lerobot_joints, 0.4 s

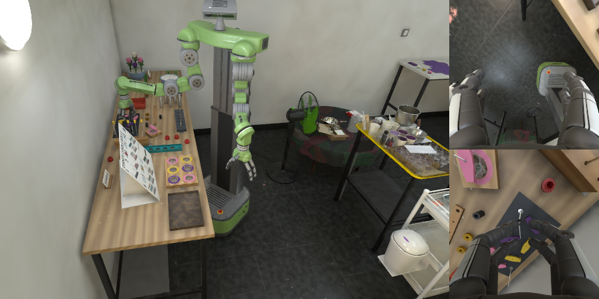R joints 45 -14 76 43 48 -131 7, 385 -501 121, 1 0 -100, 100 -8 1, 15, tips 18 -16 147, 18 15 147, -18 15 147, -18 -16 146. L joints 36 -26 83 50 53 -138 106, 396 428 144, 0 0 -100, 0 -100 0, 126, tips 18 74 147, 18 -74 147, -18 -74 147, -18 74 147. Torso joints 809. Base. Camera 1407 1015 1122, -67 -46 -58, -59 81 4
{"right_j1.pos": 45.1, "right_j2.pos": -14.4, "right_j3.pos": 75.8, "right_j4.pos": 42.7, "right_j5.pos": 47.7, "right_j6.pos": -130.6, "right_j7.pos": 7.0, "right_grip.pos": 12, "right_thumb_x.pos": 18.4, "right_thumb_y.pos": -15.5, "right_thumb_z.pos": 146.9, "right_index_x.pos": 18.4, "right_index_y.pos": 15.4, "right_index_z.pos": 146.8, "right_middle_x.pos": -18.4, "right_middle_y.pos": 15.0, "right_middle_z.pos": 147.0, "right_ring_x.pos": -18.4, "right_ring_y.pos": -15.5, "right_ring_z.pos": 146.4, "left_j1.pos": 36.2, "left_j2.pos": -25.7, "left_j3.pos": 83.5, "left_j4.pos": 50.5, "left_j5.pos": 52.5, "left_j6.pos": -138.1, "left_j7.pos": 106.4, "left_grip.pos": 100, "left_thumb_x.pos": 18.4, "left_thumb_y.pos": 74.0, "left_thumb_z.pos": 146.6, "left_index_x.pos": 18.4, "left_index_y.pos": -74.1, "left_index_z.pos": 146.5, "left_middle_x.pos": -18.4, "left_middle_y.pos": -74.1, "left_middle_z.pos": 146.5, "left_ring_x.pos": -18.4, "left_ring_y.pos": 74.1, "left_ring_z.pos": 146.5, "t1.pos": 808.7, "forward.pos": 0.0, "left.pos": 0.0, "turn_left.pos": 0.0}

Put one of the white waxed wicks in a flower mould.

{"right_j1.pos": 46.0, "right_j2.pos": -15.1, "right_j3.pos": 73.7, "right_j4.pos": 44.1, "right_j5.pos": 45.8, "right_j6.pos": -128.0, "right_j7.pos": 4.4, "right_grip.pos": 12, "right_thumb_x.pos": 18.4, "right_thumb_y.pos": -14.8, "right_thumb_z.pos": 146.8, "right_index_x.pos": 18.4, "right_index_y.pos": 15.0, "right_index_z.pos": 146.5, "right_middle_x.pos": -18.4, "right_middle_y.pos": 14.7, "right_middle_z.pos": 146.7, "right_ring_x.pos": -18.4, "right_ring_y.pos": -14.8, "right_ring_z.pos": 146.8, "left_j1.pos": 36.2, "left_j2.pos": -25.7, "left_j3.pos": 83.5, "left_j4.pos": 50.5, "left_j5.pos": 52.5, "left_j6.pos": -138.1, "left_j7.pos": 106.4, "left_grip.pos": 100, "left_thumb_x.pos": 18.4, "left_thumb_y.pos": 74.0, "left_thumb_z.pos": 146.6, "left_index_x.pos": 18.4, "left_index_y.pos": -74.1, "left_index_z.pos": 146.5, "left_middle_x.pos": -18.4, "left_middle_y.pos": -74.1, "left_middle_z.pos": 146.5, "left_ring_x.pos": -18.4, "left_ring_y.pos": 74.1, "left_ring_z.pos": 146.5, "t1.pos": 808.7, "forward.pos": 0.1, "left.pos": 0.2, "turn_left.pos": 0.0}
